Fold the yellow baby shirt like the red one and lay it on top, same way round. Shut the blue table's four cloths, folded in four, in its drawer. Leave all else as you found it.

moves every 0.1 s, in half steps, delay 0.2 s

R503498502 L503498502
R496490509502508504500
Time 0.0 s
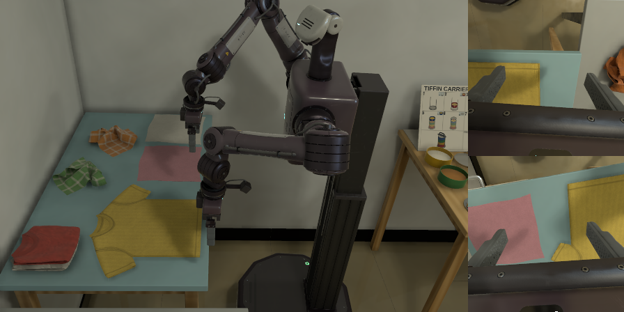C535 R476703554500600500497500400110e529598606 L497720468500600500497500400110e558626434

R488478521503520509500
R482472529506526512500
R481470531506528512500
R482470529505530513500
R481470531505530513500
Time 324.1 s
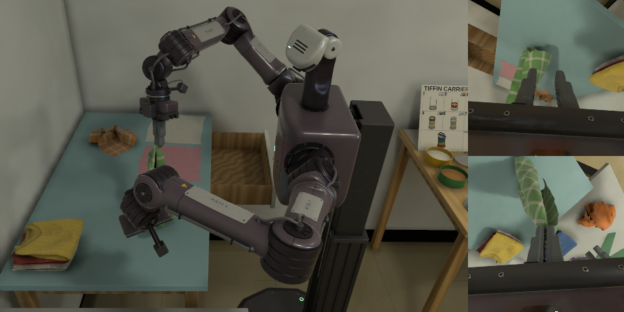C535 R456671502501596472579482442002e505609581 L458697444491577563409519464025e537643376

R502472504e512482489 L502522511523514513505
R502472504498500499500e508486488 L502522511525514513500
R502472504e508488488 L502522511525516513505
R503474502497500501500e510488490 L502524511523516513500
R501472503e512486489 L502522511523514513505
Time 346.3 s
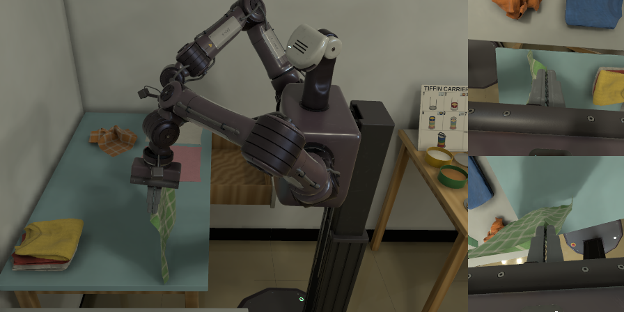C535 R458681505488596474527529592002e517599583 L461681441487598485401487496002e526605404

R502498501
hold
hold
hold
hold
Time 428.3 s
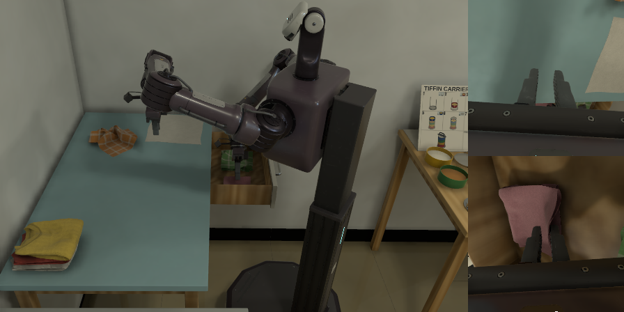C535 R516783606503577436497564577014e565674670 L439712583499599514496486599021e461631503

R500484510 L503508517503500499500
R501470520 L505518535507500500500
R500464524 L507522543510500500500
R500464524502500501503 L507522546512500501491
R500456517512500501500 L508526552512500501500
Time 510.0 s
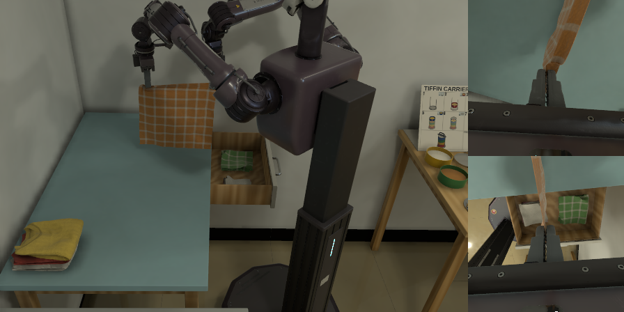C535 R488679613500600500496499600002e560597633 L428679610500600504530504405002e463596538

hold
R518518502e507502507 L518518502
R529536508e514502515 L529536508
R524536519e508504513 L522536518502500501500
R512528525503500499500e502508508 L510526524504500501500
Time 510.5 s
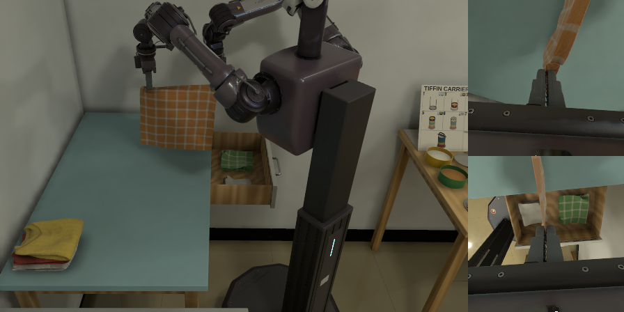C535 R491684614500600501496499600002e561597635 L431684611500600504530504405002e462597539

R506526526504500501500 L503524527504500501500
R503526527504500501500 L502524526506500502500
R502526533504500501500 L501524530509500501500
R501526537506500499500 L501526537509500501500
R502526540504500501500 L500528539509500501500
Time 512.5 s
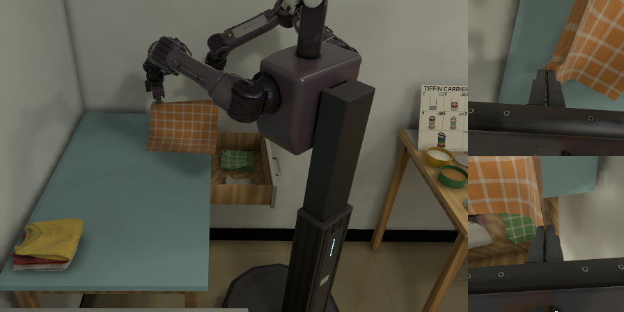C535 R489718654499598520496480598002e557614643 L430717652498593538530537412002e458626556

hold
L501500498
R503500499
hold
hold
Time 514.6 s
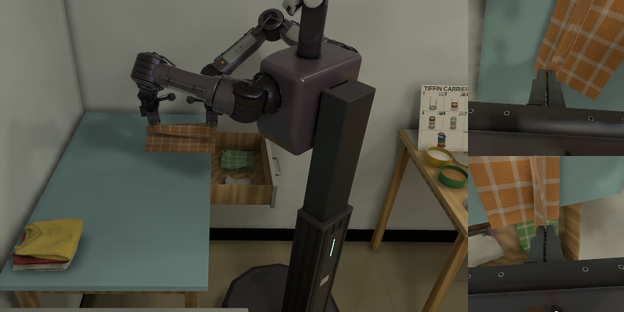C535 R487735631498592539496461592002e541625630 L427735631498587549530547417002e446632535

R502532470510500500500e477548474 L501532474509500501500
R503532471510500500500e479546474 L501532474509500501500
R504532473507500500500e485548480 L501530477509500501500
R504532476507500500500e484544477 L502530480507500500500
R504530481507500500500e486538471 L501532484506500502500
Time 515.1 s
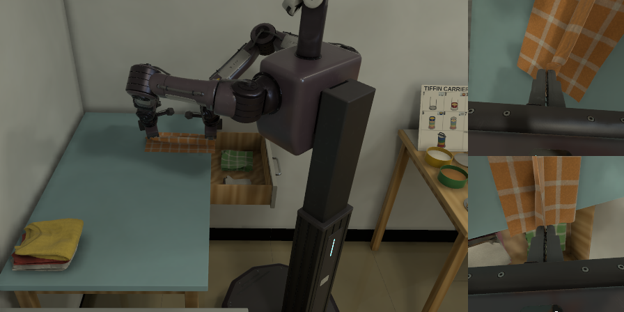C535 R487744623498589546496454589002e535637624 L427744624498583556529554421002e444638527

R504528481506500502500e488538475 L500528486506500502500
R504516488e495524487 L501516488504500501500
Re499510497
hold
hold
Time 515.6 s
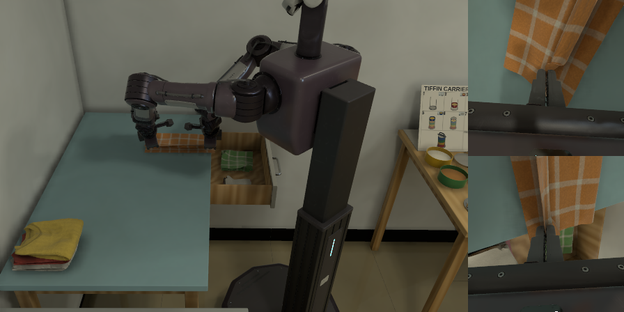C535 R486750619497587550497450587002e533644620 L426750620498581559529557423002e444642525

hold
R503498499501500498510 L503496499500500500510
R503496499501500498514 L503496499500500500514
L503494499
R504494501
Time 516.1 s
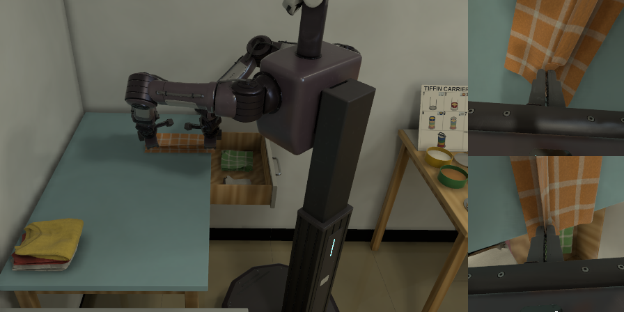C535 R486750619498587550496450586002e533644620 L426750621498581559529557423009e444642525

L504496501
R504494498 L504494498
R504480491 L504480488
R504462481 L504464476
R504454476 L506456470
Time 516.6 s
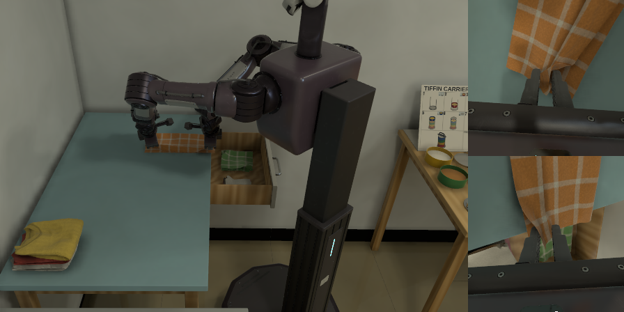C535 R487747618498587550496450586016e533643620 L427747619498581559529557423016e443640523

R506458477499502502500 L505458472e498486464
R511474488492508509500 L502468480497494498500e499490473
R513490502484514516503 L499476484492488494500e500492493
R515498510480516518500 L501480488490488493500e501490496
R516500509480516518504 L502482489490488493503e501494496
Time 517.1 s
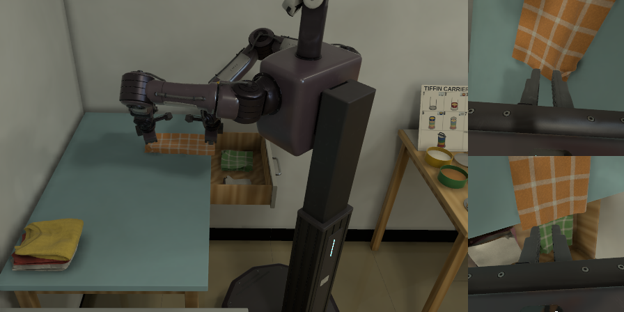C535 R488739615494590543506457590016e536637626 L426738613496583556535554423016e443635514

R517498507480516518500 L501482484490488493500e501496496
R514494505479516520500 L500478483490488493500
R514494505479516520500 L501480484490488493500
R515496506480516518503 L502480487490488493500
R517498507479516517500 L502482487489488495500
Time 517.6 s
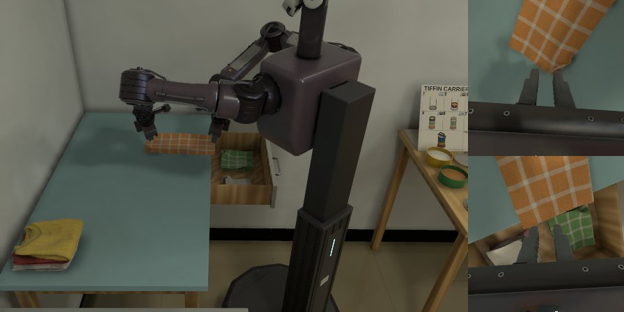C535 R491739616484594529525476594020e548637642 L426733609496587548546545423019e443632512

R514496507480516518500 L502482487489486495500
R514496507480516518500 L502480487490486493500e500498507
R514496505480516518503 L500480486490488493503
R514494505480518518500 L500482483490488493500
R514494507479518520500 L501480484490488493500
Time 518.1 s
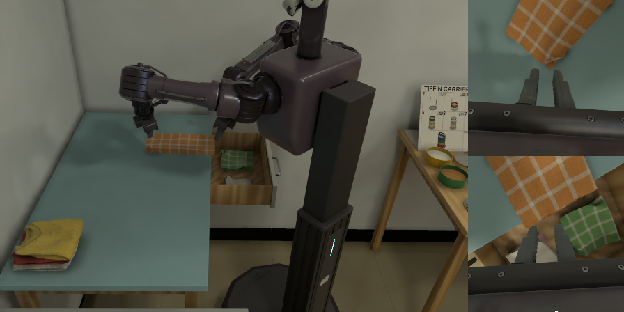C535 R495738618471595514542499591026e564639654 L426729605496592539558534426019e443630512

R514496507479516520500e566508531 L502480487490488493500
R514496507480516518503e563510521 L502480487490486493500
R510500507480516518500 L499480487493484493500
R507508507480514518500 L498480489496480495500
R507512507480514518500 L499482487496478495500
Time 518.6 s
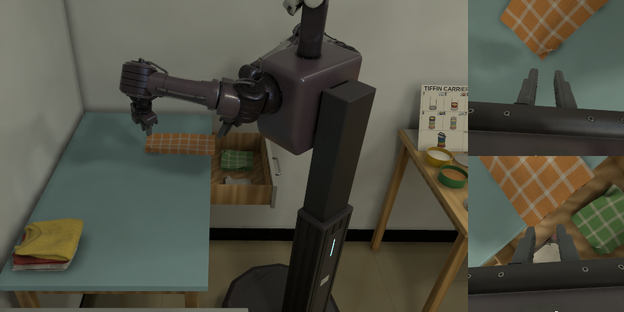C535 R498738621455589501554527579029e582642661 L425723601498595531571523433022e444627513

R507510507480516518500 L499480487496478495500
R507510507480516518500 L498480489496478495500
R505510506480516518504 L498480489496478495500
R504510508480516518500 L497480486496478495500
R504510508480516518505 L497480486496478495500
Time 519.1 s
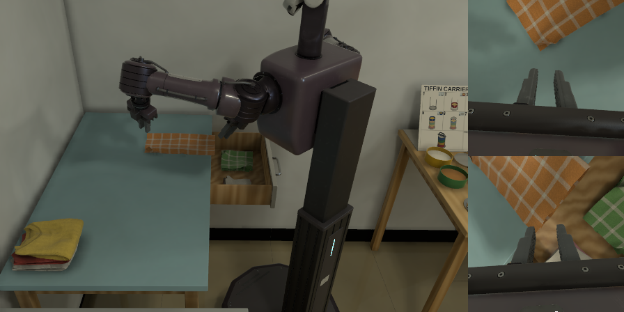C535 R499741623441581494559548565029e598650663 L424719599497596527584517448022e444626511

R506510509482516519500 L499482487496478495500
R507510507482516519504 L499482487495480494500
R507508507480516518500 L499480487495480494500
R506508509480516518500 L498480489496478495500
R505510511480516518500 L498480489496478495500
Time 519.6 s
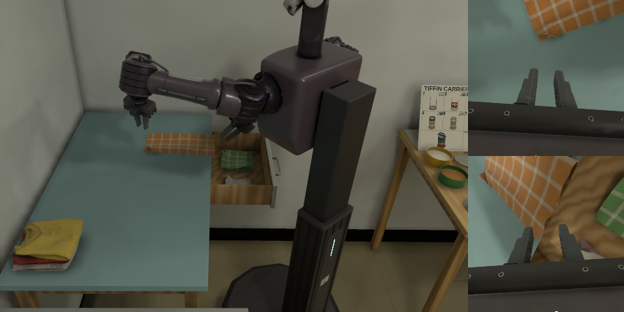C535 R500744626426566490557570543035e610657661 L423713595497598522594510468022e444625510

R506510509480516518500 L499480487496478495500
R506508509480516518500e513522492 L499482487495478497500
R508508510482516519503e510522492 L499482487496478495500
R508508510482516519500 L499480487496478495500
R508508510480516518505 L497480486496478495500
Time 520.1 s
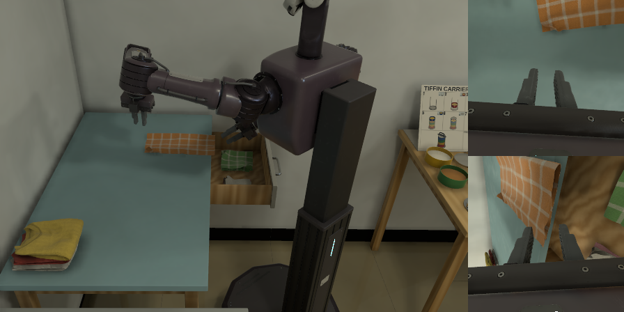C535 R501747629414550492548585520035e615664658 L422708592498598518599504488022e445624510

R506508512480516518500 L499480487496478495500
R506506509483516517500 L499482487496480495500
R504504505489510512500 L500488493497488498500
hold
hold
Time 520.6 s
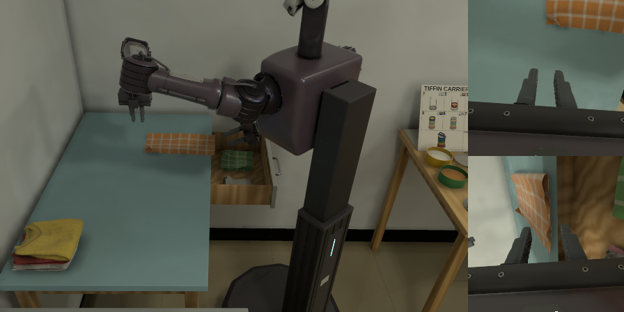C535 R502749631407537496537593502040e618671655 L421704589499599515600500504022e445622510

hold
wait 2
R501498498
R499498497
hold
hold
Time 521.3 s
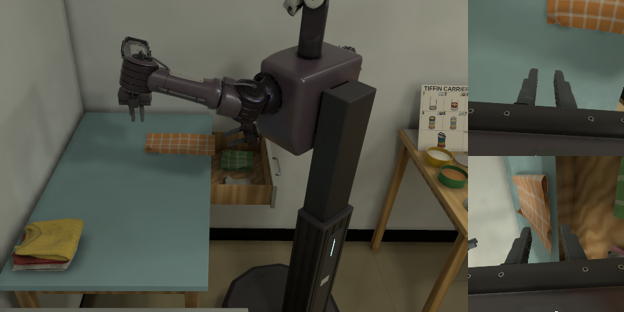C535 R502748631407537496537593502040e617671655 L421704589499599514600501504022e445622510

hold
R473512493
R446524490
R445522491
R459516496
R465512498
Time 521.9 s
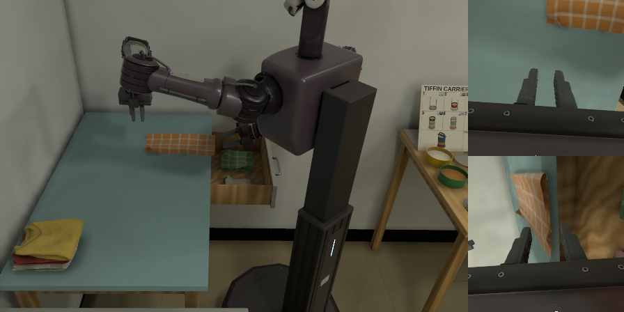C535 R493753630407537496537593502040e609676654 L421704589499599514600501504022e445622510

R471510497
R482504498 L504498498
R496500499500500500490
R502498501e491494503
R504496501500500500480
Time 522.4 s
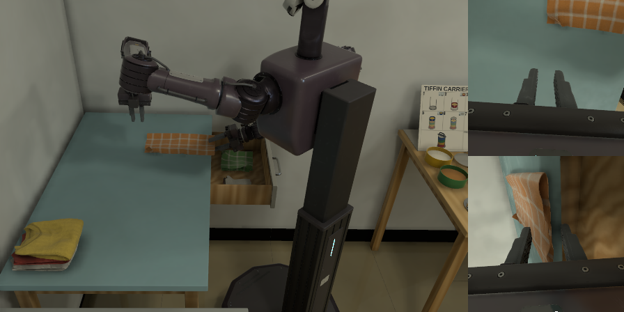C535 R486755629407537496537593502040e604679653 L421705589499599514600501504022e445622510

R503494499
R503496499500500500474
R502496501
R498490499500500500489
hold
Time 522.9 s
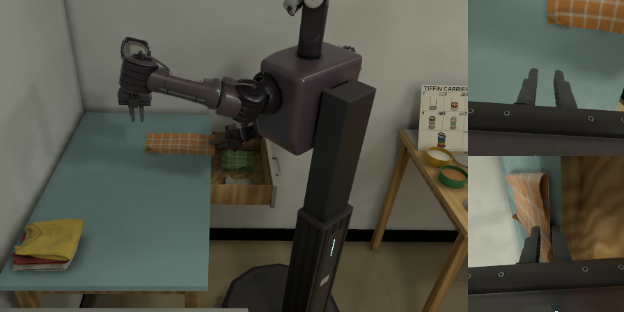C535 R487755629407538496538593502011e603678653 L421705589499599514600501504022e445622510

R496492499
R498500499500500500500
hold
hold
hold
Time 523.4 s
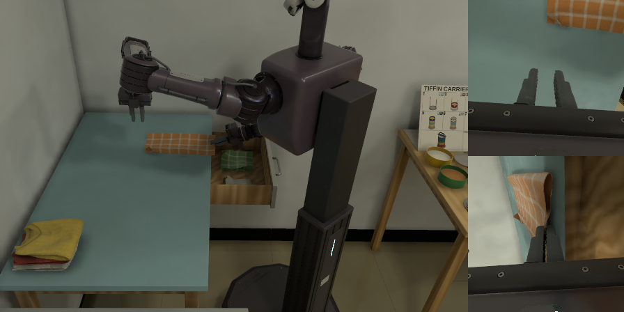C535 R487753629407538496537593502002e604677654 L421705589499599514600501504022e445622510

hold
R498496499
R496480499501500491500
R491462499501500481500
R495456497501500477500
R499458497502500480500
R501472498501500488500
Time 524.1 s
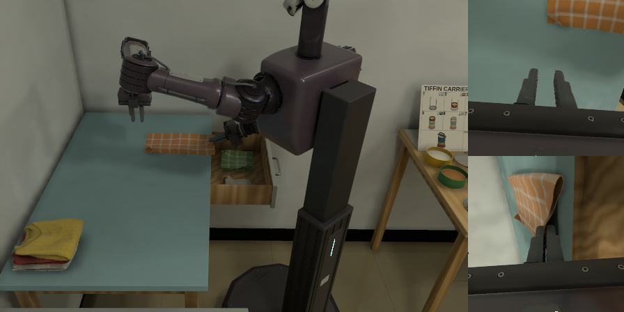C535 R485747629412548496548588502002e604671657 L421705589499599514600501504022e445622510

R503490499499500494500
hold
hold
hold
hold
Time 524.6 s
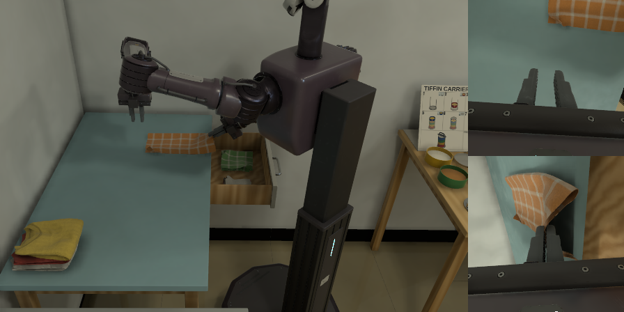C535 R485744629415553497553585502002e604667658 L421705589499599514600501504022e445622510

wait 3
R488476499500500486500
R475452497500500471500
R472440498502500465500
R475440497502498465500e428442509
R476440500502500465500
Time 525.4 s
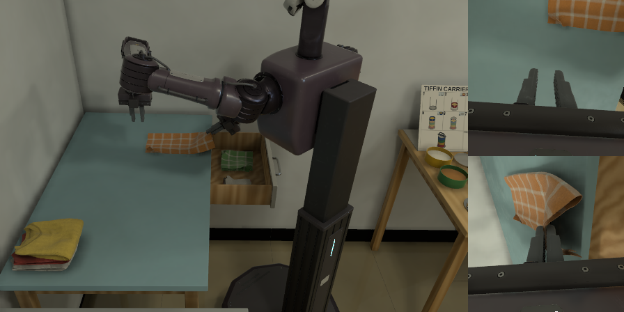C535 R480735629425566497566575502002e597660661 L421705589499599514600501504022e445622510

R476440500502500465500
R477440499502500465500
R480440498502500465500
R481442496502500470500
R481442499499500473500
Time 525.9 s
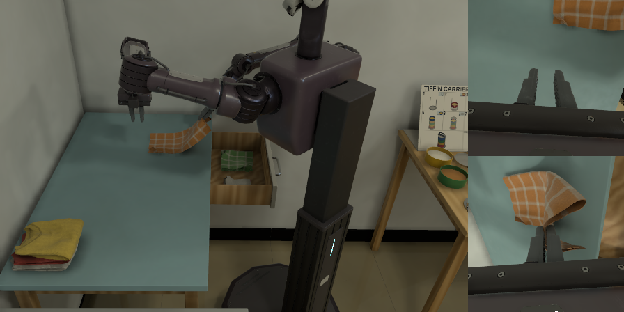C535 R474721629447585497585553504002e575645659 L421705589499599514600501504022e445622510

R483444500497498476500
R482444498499498477500e435450460
R482444498499498477500e435434450
R481442499499500477500e435426439
R481442499499500477500e436430427
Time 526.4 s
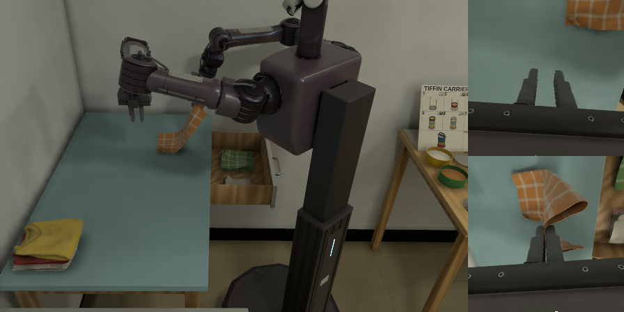C535 R467705628470595496595530504002e558630649 L421704589499599514600501504022e445622510

R485442497499496480500e441434420
R506448499503486485500e469444442
R529454500506476492500e498450472
R541458504507472493500e511452484
R543458505507472493500e511458484
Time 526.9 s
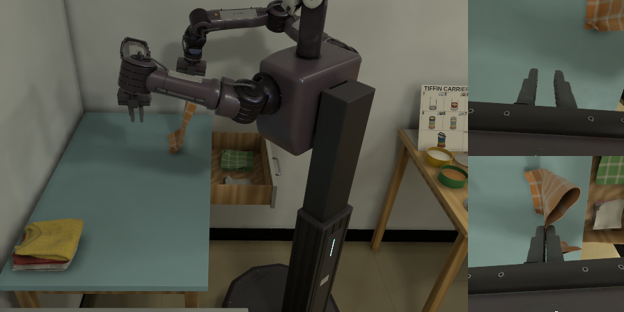C535 R465689628489599496598512514002e549612635 L420705589499599514600500504022e445622510

R539458500507470493500
R537462499507470493500
R540476498505470496500
R543492501503468499500
R547500503500466500500
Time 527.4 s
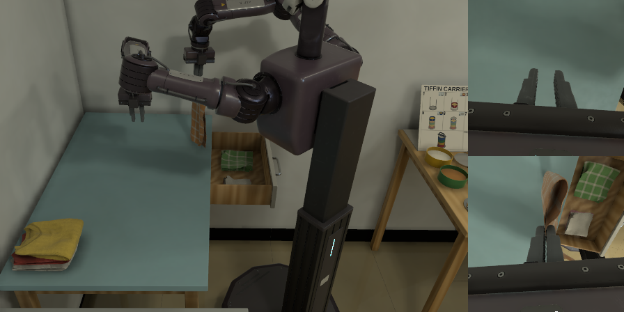C535 R474680629494600500592505539002e555602633 L421705589499599514600501504022e445622510

R548500501500468500500
R546498500503468499500
R546498500503468499500
R544500499501466498500
R544498499500466500500
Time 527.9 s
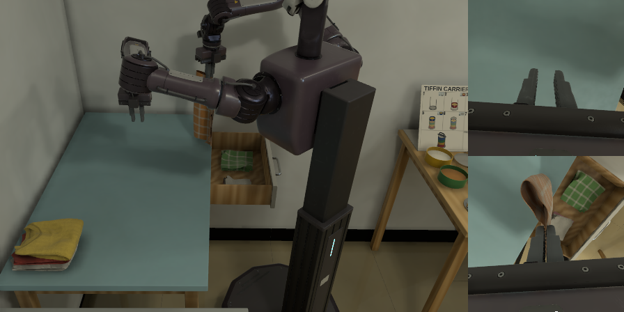C535 R486679629495600500575504566002e565598640 L421705589499599514600501504022e445622510

R546498500502468501500
R547500503502468501500e535488509
R545500502501468498500
R546498500501468498500
R544498499502468501500
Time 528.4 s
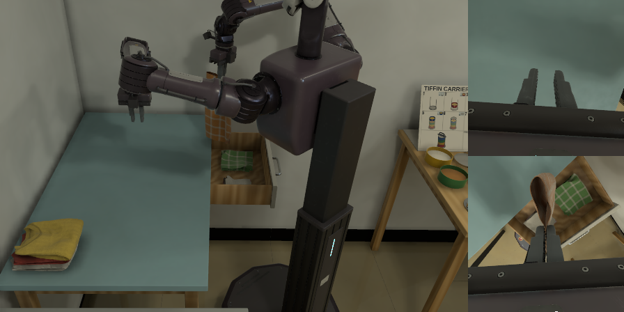C535 R499680629495600500548503588002e576595643 L421705589499599514600501504022e445622510

R546500500502468501500
R545498502501468498500
R543504501501468498500
R538528497502470497500
R532554495502472494500
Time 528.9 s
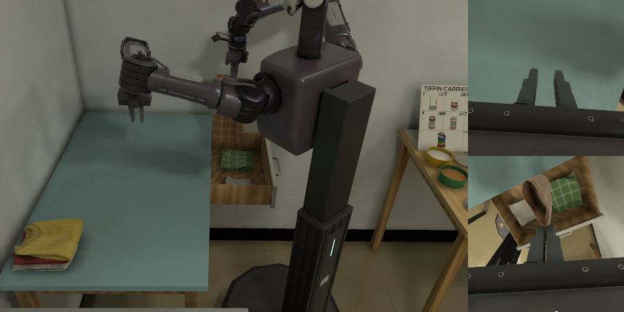C535 R510679629495600500522501598002e587594646 L421705589499599514600501504022e445622510

R528566495500472493500
R525566495499474494500
R516556499501486498500e485516507
R508546498500496500500
R506542499
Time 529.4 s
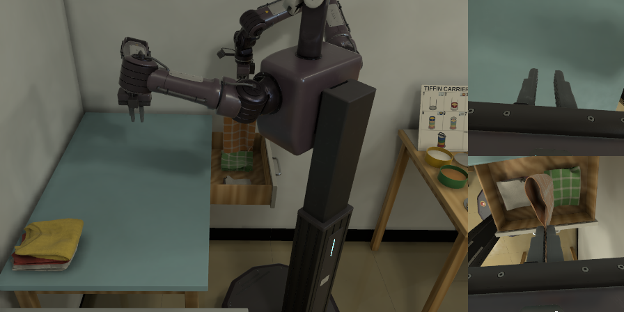C535 R517695629500600500496500600002e585599649 L421705589499599514600501504022e445622510

R503542499
R502544501
R502542501
R503524499
hold
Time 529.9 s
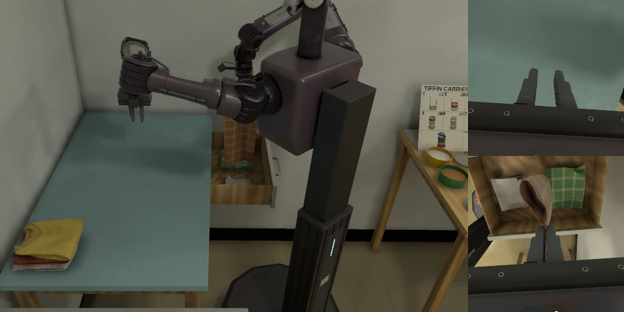C535 R517709629500600500496500600002e580605651 L421705589499599514600501504022e445622510

hold
hold
hold
R504500501
hold
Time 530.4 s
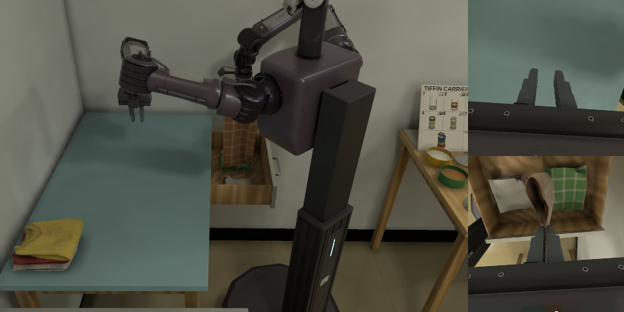C535 R517709628500600500496500600002e580605651 L421705589499599514600501504022e445622510

R504498501
hold
hold
hold
hold
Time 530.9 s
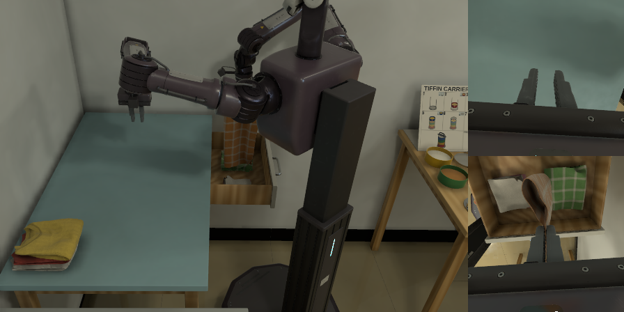C535 R517709629500600500496500600002e580605651 L421705589499599514600501504022e445622510

hold
hold
hold
hold
hold
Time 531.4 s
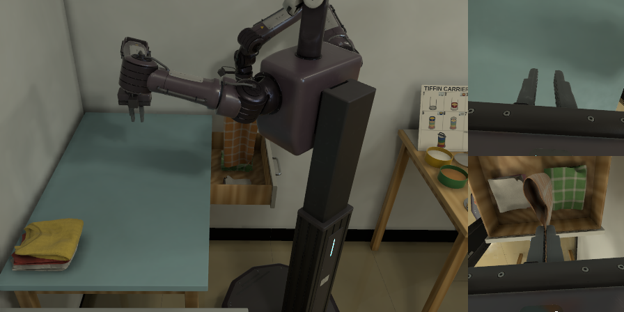C535 R517709629500600500496500600002e580605651 L421705589499599514600501504022e445622510

hold
hold
hold
R504506519
R501512537
R501520537
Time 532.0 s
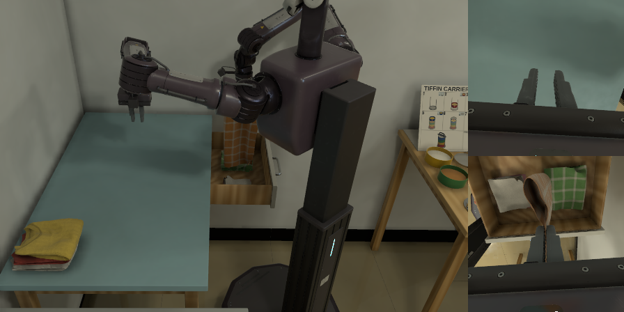C535 R517709629500600500496500600002e581606652 L421705589499599514600501504022e445622510

R501528530
R502532526
R503532524502500501500
R501534530504500501500
R501536537507500500500e489536512
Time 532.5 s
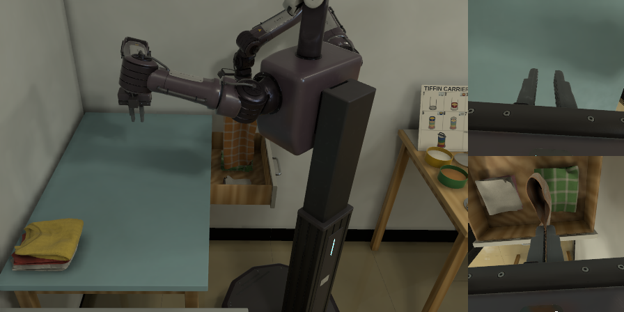C535 R517717638500600500496500600002e580610654 L421705589499599514600501504022e445622510

R500536542509500501500
R502534543509500501500
R500534542509500501500e493528507
R502534540507498500500e495540511
R501536537506500502500e496536509
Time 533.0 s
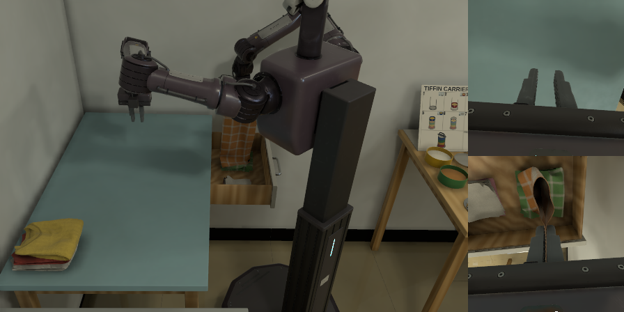C535 R516727649500600506496494600002e579618656 L421705589499599514600501504022e445622510

R501538534506500502500e494538508
R501538534e494546508
R501538534504500501500
R502538533504500501500
R501534530504500501500e492530502
